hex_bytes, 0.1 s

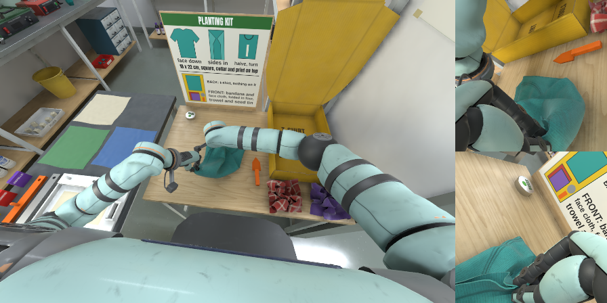R -57 574 400, 7 100 -2, -22 3 97, 0, tips 13 32 106, 19 42 106, 3 40 105. L -118 510 250, 0 100 3, -73 2 -69, 0, tips 12 -29 105, 16 -41 105, 3 -41 105. Base. Head 7 55. Camera 1453, 0 85 53, 100 0 0

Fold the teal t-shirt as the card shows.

7ED82F8007D982C7F0FFF8008008008008008008008008007F58158037F181B7EBFFF7FA80E80C800800800800800800800800800800800
